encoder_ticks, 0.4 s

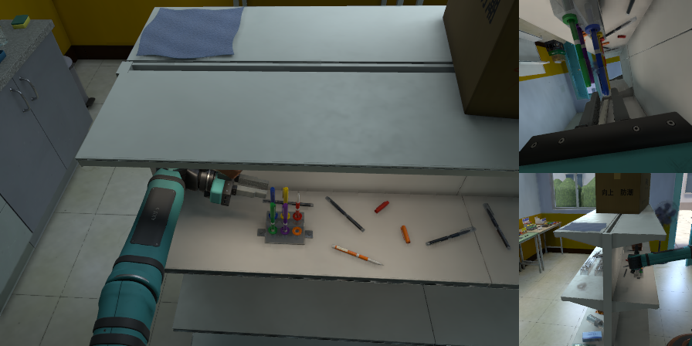R joints -35 -10 113 -78 94 103, 564 84 172, 46 -87 -18, 88 47 -1, 21. Base. Camera 69 -292 923, 53 41 -74, 58 -82 -4
1652,1934,3334,1156,3121,3224,21,0,0,2048

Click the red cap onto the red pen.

1743,1955,3296,1106,3058,3125,21,0,0,2048
